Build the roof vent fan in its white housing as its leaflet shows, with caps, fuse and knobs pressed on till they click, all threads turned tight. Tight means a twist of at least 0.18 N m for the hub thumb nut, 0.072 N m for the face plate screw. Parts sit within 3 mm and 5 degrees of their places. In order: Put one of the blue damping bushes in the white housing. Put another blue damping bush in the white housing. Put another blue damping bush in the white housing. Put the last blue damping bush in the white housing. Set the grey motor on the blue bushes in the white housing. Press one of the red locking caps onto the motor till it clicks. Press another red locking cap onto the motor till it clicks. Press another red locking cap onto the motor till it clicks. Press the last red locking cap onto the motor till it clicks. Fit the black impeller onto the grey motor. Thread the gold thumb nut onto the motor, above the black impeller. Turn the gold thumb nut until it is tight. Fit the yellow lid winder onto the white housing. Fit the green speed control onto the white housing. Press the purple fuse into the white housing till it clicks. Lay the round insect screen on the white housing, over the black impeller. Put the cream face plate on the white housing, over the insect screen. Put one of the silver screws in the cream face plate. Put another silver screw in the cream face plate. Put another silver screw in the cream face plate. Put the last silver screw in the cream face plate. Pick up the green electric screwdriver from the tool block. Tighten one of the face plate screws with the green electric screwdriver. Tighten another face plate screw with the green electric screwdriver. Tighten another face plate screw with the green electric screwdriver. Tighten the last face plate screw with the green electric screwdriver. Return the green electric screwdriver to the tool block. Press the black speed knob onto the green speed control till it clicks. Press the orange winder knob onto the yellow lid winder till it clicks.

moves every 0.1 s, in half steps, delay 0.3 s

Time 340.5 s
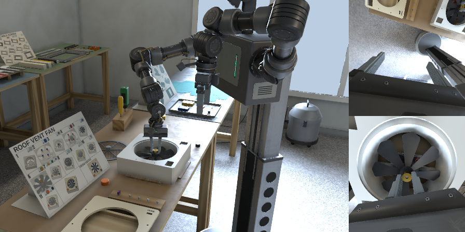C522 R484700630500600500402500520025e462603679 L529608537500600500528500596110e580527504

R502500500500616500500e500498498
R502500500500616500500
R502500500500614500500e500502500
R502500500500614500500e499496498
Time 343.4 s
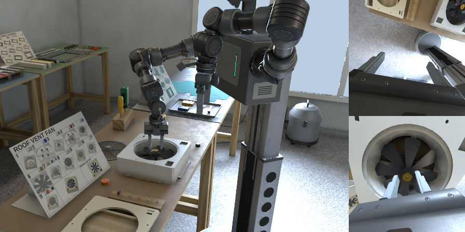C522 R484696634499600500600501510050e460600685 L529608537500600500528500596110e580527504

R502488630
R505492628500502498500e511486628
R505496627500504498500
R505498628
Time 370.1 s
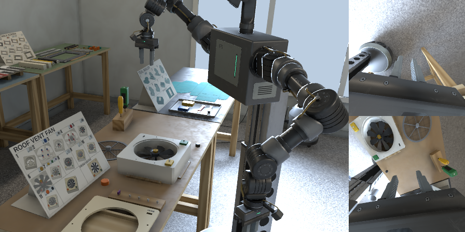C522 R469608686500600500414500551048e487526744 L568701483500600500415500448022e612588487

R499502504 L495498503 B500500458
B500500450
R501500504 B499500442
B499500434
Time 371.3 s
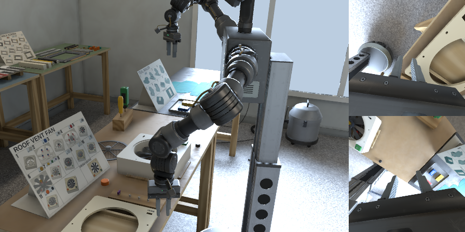C522 R505608742500600500452500588048e550526784 L489701517500600500400500497022e529589498

B499500438
R500500498 B500500444
B500500454
L500500498 B500500463
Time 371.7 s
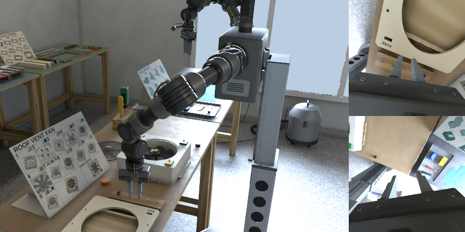C522 R528608758500600500471500596048e580526790 L464701542500600500402500518022e499589515

R499500498 B500500475
R499498498500498500500 L501500496 B500500485
R497498497 L501500494
hold
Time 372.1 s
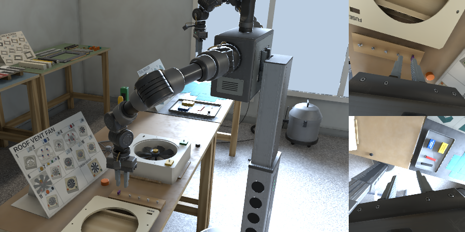C522 R541608765500600500483500598048e596526790 L453701557500600500404500529022e485589527

hold
hold
L501500502
hold
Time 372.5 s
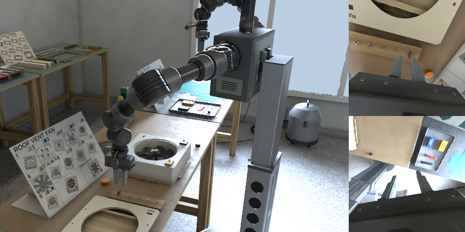C522 R542608765500600500483500599048e597526790 L452701558500600500405500530022e484588527

hold
hold
L493516503
L486530507500498500500
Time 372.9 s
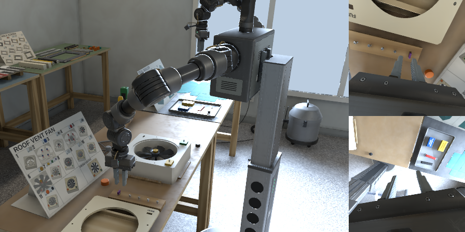C522 R542608765500600500483500598048e597526790 L452701558500600500405500530022e484589527

L486540507
L491542504
L498538500
L502528499
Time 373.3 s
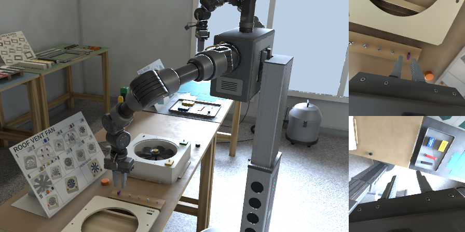C522 R542608765500600500483500598048e597526790 L450707559500600500404500529022e481591531

L502514499
hold
hold
L500500502500500500478
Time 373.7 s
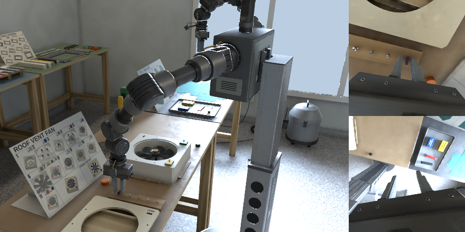C522 R541608765500600500483500598048e597526790 L450713559500600500404500529022e479594533

hold
L500500500
hold
hold
hold
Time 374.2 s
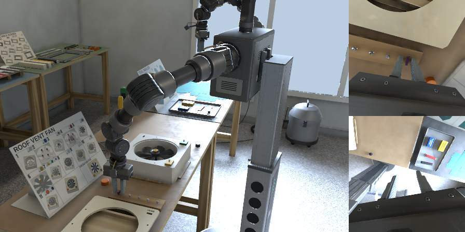C522 R541608765500600500483500598048e597526790 L450713559500600500404500529007e479594533

hold
hold
L501480504
L502460511
L503448531
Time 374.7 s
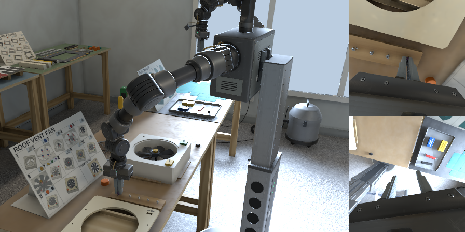C522 R541608765500600500483500598048e597526790 L450713559500600500404500529005e479594533

L505446557
L509444582
L509442601e468482532
L513442610e459482544
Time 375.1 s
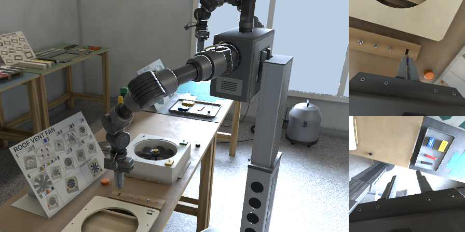C522 R542608765500600500483500598048e597526790 L451703565500600501404500529005e480590532

L517444613e451484558
L523456614498500500500
L525468615
L526482619
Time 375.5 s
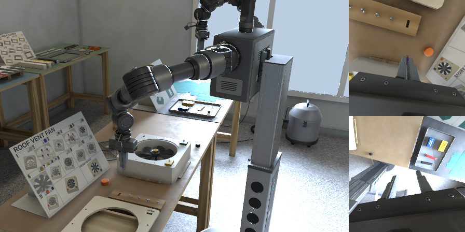C522 R541608765500600500483500598048e597526790 L454691587500600500404500529005e472587540

L525490623500502500500
L522494624e450506618
L522494626e456502625
L520494626e465500623
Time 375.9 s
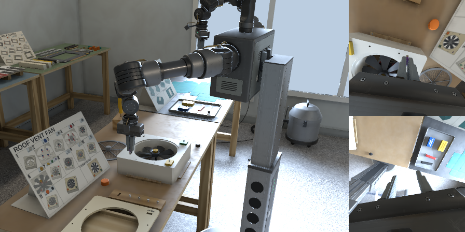C522 R542608765500600500483500598048e597526790 L458687611499600499405500530005e461588558

L520496624502502499500
L521496622
L519498620
L515500610
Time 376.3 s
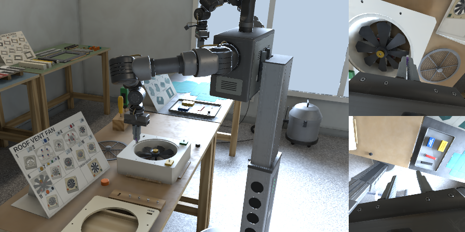C522 R541608765500600500483500598048e597526790 L463686637500600500405500531005e454588584

L513506593
L510518564e508512572
L506528534
L502520511
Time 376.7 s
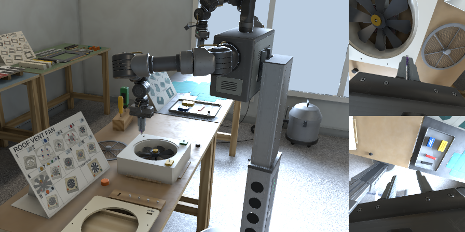C522 R541608766500600500483500598048e597526790 L466686659500600500405500531005e453591606

hold
hold
hold
hold
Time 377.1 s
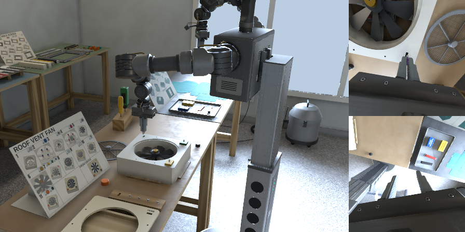C522 R541608765500600500483500598048e597526790 L467690664500600500405500531005e454593612

hold
L500500500
L500504498500502500500
L502508499
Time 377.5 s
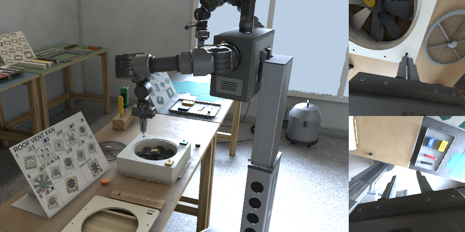C522 R542608766500600500483500598048e597526790 L467690664500600500405500531005e454593611

L502510500
L502512500
L502512500
L502510500
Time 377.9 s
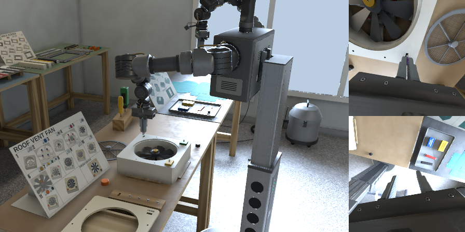C522 R541608765500600500483500598048e597526790 L467691664500600500405500532005e454594612

L500510500500502502500
L500510498
L500500500500500500500
hold
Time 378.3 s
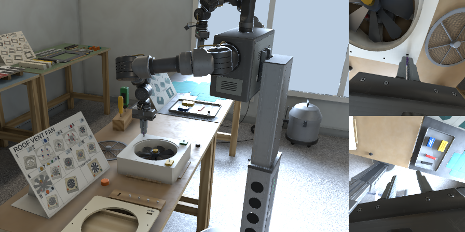C522 R541608765500600500483500598048e597526790 L467693664500600500405500532005e455595612

hold
hold
hold
hold
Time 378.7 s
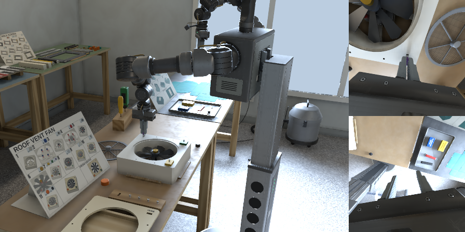C522 R541608765500600500483500598048e597526790 L467693664500600500405500532005e455595612

L500498498
L500488498
L500478500
L500482500
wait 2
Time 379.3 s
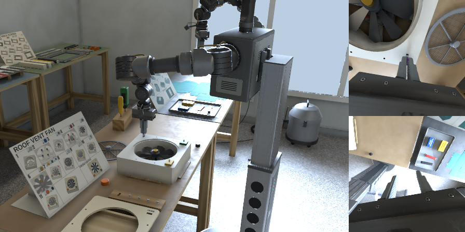C522 R541608765500600500483500598048e597526790 L467691664500600500405500532005e454594612

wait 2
L500504500
L500510500
L500512498
L500512498
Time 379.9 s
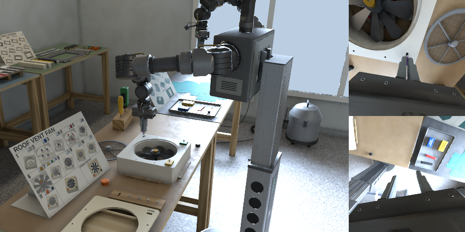C522 R541608765500600500483500598048e597526790 L467690664500600500405500532005e454593612

L500510498
L500512500
L500512500
L500512500
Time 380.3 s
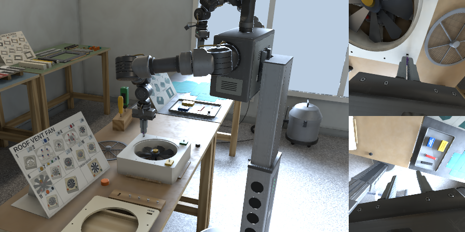C522 R542608765500600500483500598048e597526790 L467693664500600500405500532005e454595612

L500500500
hold
hold
hold
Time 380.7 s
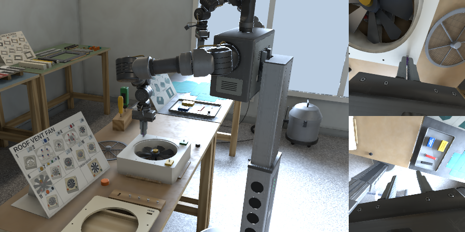C522 R542608765500600500483500598048e597526790 L467694664500600500405500532005e455596612

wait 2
L502484500
L502472500
L500478500
hold
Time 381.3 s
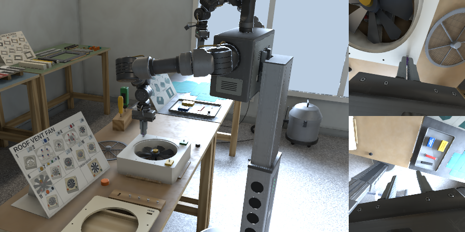C522 R542608765500600500483500598048e597526790 L467694664500600500405500532005e454595612

hold
hold
hold
L500504500
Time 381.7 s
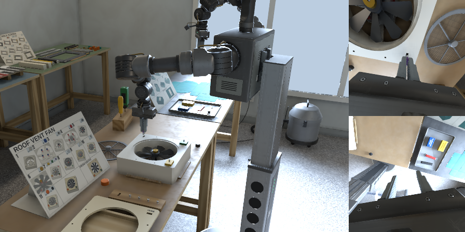C522 R542608765500600500483500598048e597526790 L467690664500600500405500532005e454594611

L500508500
L500510500
L500510500
L500510500
L500510500
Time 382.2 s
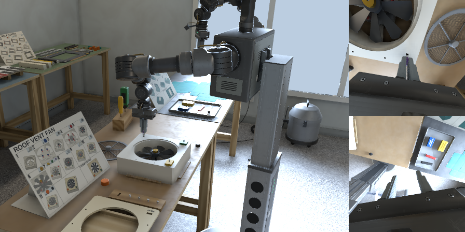C522 R542608765500600500483500598048e597526790 L467692664500600500405500532005e454595612

L500510500
L500510500
L500512500
L500512500
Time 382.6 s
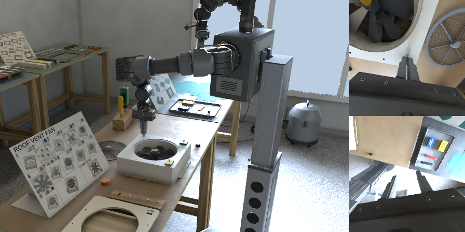C522 R541608765500600500483500598048e597526790 L467694664500600500405500532005e455596612

L500514500
L500514500
hold
L500498500
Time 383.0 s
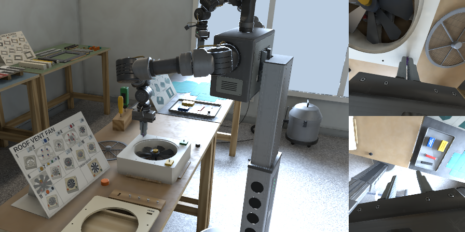C522 R542608765500600500483500598048e597526790 L467695664500600500405500532005e455597612

hold
hold
hold
hold
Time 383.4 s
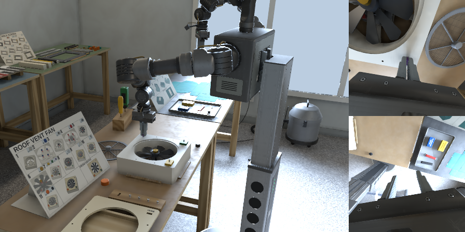C522 R541608765500600500483500598048e597526790 L467695664500600500405500532005e455597612

hold
L500506500
L500514500
L500520500
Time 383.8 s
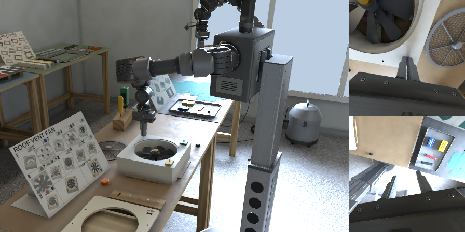C522 R542608765500600500483500598048e597526790 L467695664500600500405500532005e455597612

L500522500
L500518500
L500514500
L500506500
L500500500
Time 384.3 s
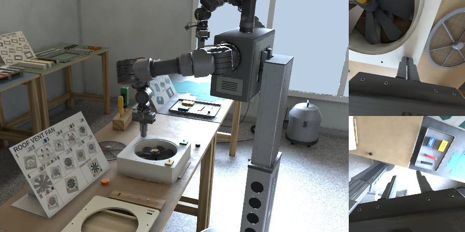C522 R542608765500600500483500598048e597526790 L467697664499600500405499532005e455599612

L500498500
hold
hold
L500498500500498500513
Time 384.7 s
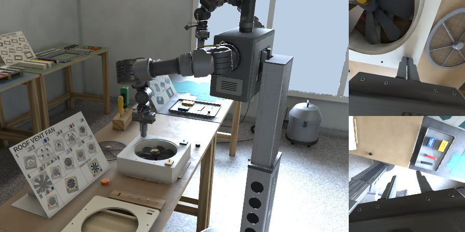C522 R541608765500600500483500598048e597526790 L467697664500600500405500532005e455599612

hold
hold
hold
L500496500
